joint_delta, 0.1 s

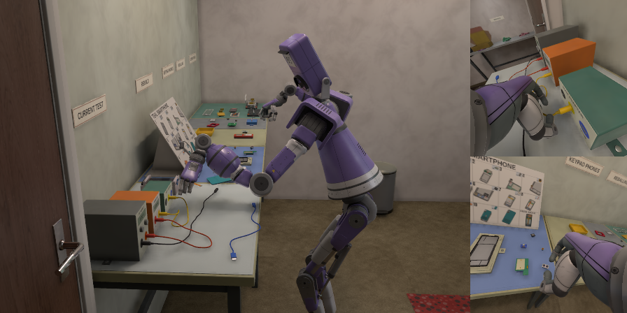R joints 133 98 -98 117 -93 62 -144, 431 -389 1101, 5 29 -95, 98 -18 0, 12, tips 17 28 107, 17 66 108, 6 43 74, -10 40 66. L joints 53 33 2 95 -12 -113 91, 504 498 995, 32 10 -94, 29 -96 0, 12, tips 18 -28 107, 17 -66 108, 6 -43 74, -10 -40 66. Torso joints 462. Base. Camera -331 1984 1667, 36 -89 -29, -93 -37 -2

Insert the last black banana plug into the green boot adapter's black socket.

R500501500500500500500499t500500499i500500500m500500500r500500500 L490503504518511503487501t500501499i500500500m500500500r500500500 B500500500
